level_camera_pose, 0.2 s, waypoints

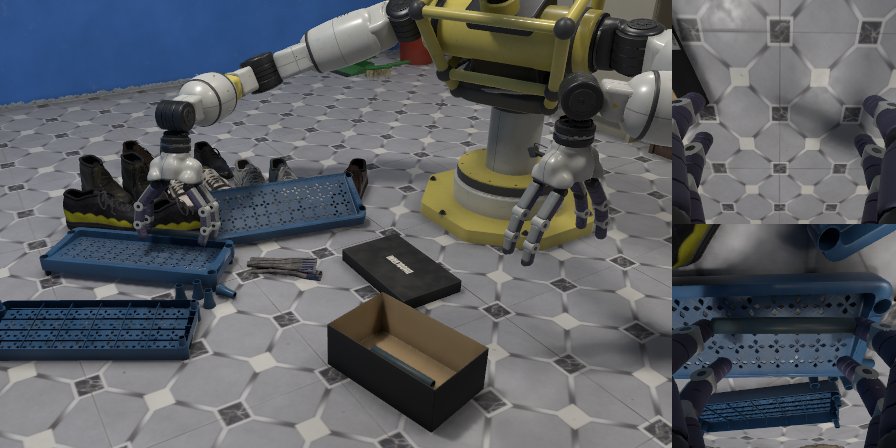R -463 912 1679, -5 97 -24, 98 0 -18, 175, tips 29 -102 234, 29 98 234, -29 89 235, -29 -90 235. L 507 737 1328, 1 100 0, 86 -1 50, 202, tips 29 117 235, 29 -117 235, -29 -117 235, -29 117 235. Camera 1022, 0 47 88, 100 0 0
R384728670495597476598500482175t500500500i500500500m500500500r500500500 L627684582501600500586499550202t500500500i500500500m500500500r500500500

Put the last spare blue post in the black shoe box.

R388717665495597476598500480160t500504501i500493501m500499500r500501500
